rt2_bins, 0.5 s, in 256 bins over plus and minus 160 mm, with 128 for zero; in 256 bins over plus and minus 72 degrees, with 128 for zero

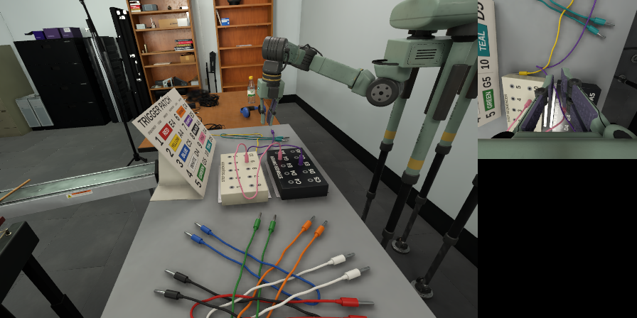R 672 183 154, 12 -9 -99, -92 -38 -8, 13. Base. Camera 579 1001 447, 22 -84 -49, -97 -22 -6

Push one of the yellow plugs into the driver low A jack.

0 159 106 64 136 139 101 227 128 128 128
